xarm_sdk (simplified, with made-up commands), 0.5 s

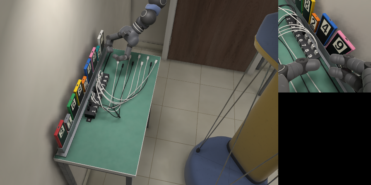R 589 -597 942, 74 -1 -68, 26 -92 30, 18, tips 0 -21 159, 15 19 161, -15 19 160. Base. Camera 896 324 1889, -28 -54 -79, -91 41 4
arm.set_servo_cartesian([588.9, -596.8, 941.8, 156.2, -42.3, 32.3])
arm.set_gripper_position(98)
arm.move_thumb(0.0, -20.8, 158.5)
arm.move_index(15.2, 19.4, 160.5)
arm.move_middle(-15.2, 19.2, 160.1)
base.move(0.0, 0.0, 0.0)

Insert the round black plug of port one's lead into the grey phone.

arm.set_servo_cartesian([552.4, -611.3, 918.1, 165.6, -19.6, 46.8])
arm.set_gripper_position(70)
arm.move_thumb(0.0, -19.2, 157.5)
arm.move_index(15.2, 16.9, 159.0)
arm.move_middle(-15.2, 17.2, 159.1)
